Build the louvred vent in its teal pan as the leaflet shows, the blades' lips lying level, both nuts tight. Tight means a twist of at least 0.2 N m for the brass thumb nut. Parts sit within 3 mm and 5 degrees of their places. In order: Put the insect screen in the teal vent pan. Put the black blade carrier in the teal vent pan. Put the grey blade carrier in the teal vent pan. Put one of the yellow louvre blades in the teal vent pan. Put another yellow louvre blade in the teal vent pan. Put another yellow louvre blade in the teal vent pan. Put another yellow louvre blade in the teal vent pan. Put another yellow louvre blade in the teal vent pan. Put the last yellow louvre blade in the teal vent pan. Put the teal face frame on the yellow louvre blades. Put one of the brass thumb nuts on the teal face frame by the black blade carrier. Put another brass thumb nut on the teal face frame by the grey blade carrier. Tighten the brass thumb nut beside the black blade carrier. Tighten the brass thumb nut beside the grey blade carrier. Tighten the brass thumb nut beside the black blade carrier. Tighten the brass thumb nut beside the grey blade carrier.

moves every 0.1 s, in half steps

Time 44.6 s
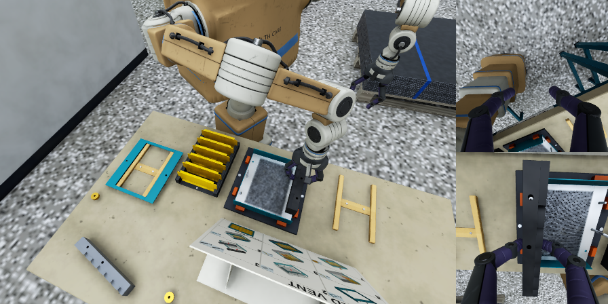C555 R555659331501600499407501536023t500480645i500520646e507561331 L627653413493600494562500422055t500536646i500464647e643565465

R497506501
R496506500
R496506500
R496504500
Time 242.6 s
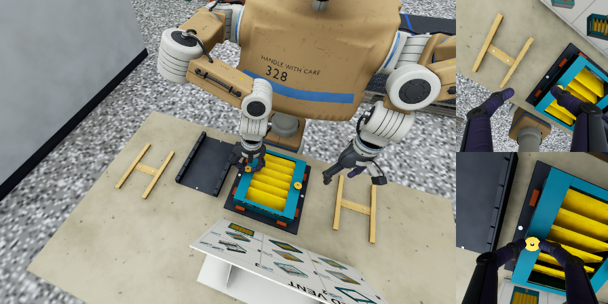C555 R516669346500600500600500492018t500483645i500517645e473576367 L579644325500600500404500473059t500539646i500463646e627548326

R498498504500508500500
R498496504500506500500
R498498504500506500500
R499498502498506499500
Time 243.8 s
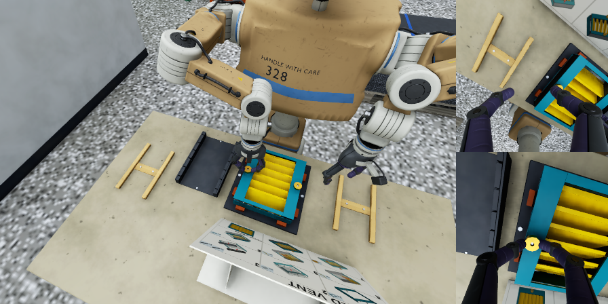C555 R516669346500600500599500484018t500483645i500517646e473577367 L579644325500600500404500473059t500539646i500463646e627548326

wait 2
Rt500519491i500471486
Rt500508497i500487496
Rt500499500i500501500
Rt500497500i500502500
Rt500495500i500504500
Rt500492500i500507500
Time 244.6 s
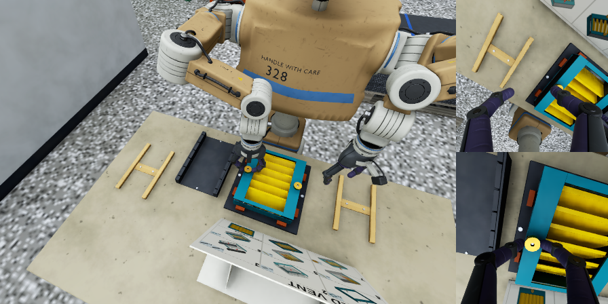C555 R516669346500600500599500484024t500480645i500521646e472577367 L579644325500600500404500473059t500539646i500463646e627548326

Ri500508500
Ri500505500
R501496503
R501480503t500499501e503480503
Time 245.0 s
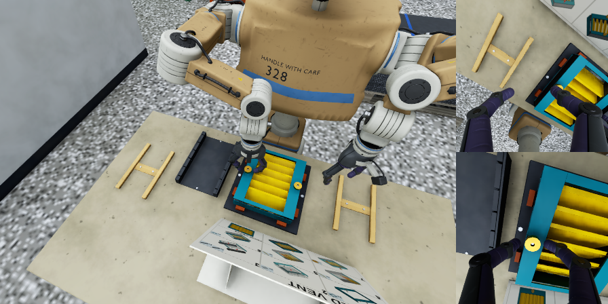C555 R516669346500600500599500483037t500473645i500527646e473577367 L579644325500600500404500473059t500539646i500463646e627548326

R498460504t500495501i500504501e500460509
R476444513t500488500i500511500e478450521
R451436526i500510500e452448533
R428438538t500493500
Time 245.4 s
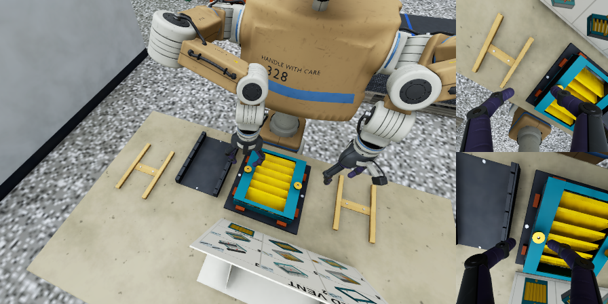C555 R512659349500600500599500483055t500463646i500535647e468567371 L579645325500600500404500473059t500539646i500463646e627548326

R411442545
R407448546e422454570
R414452544e436452574
R433462536
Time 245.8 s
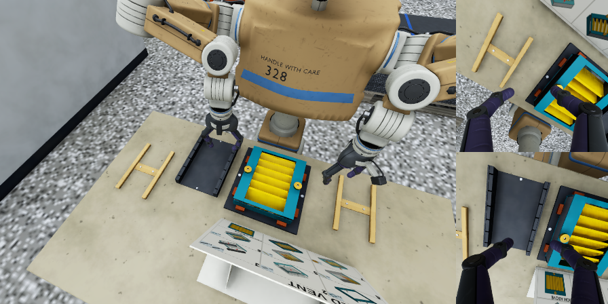C555 R493648357500600499599499483060t500461646i500538646e451557385 L578644325500600500404501473059t500539646i500463646e627548326

R455472526
R476484513
hold
hold
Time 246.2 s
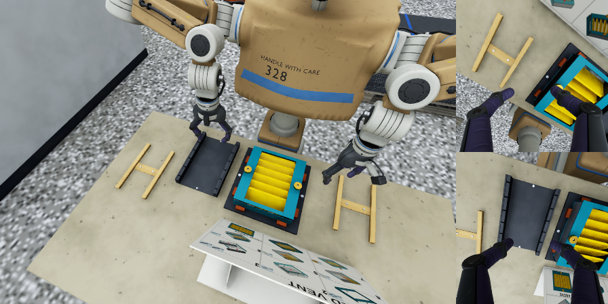C555 R487645361500600500599500483060t500461646i500538646e446555391 L578644325500600500404501473059t500539646i500463646e627548326

R501498503
hold
hold
hold
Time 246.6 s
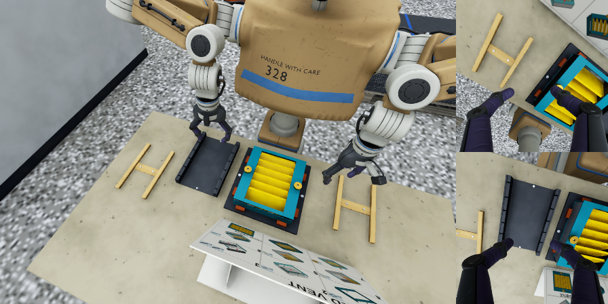C555 R487645361500600500599500483060t500461646i500538646e447555391 L578644325500600500404501473059t500539646i500463646e627548326

hold
hold
hold
hold
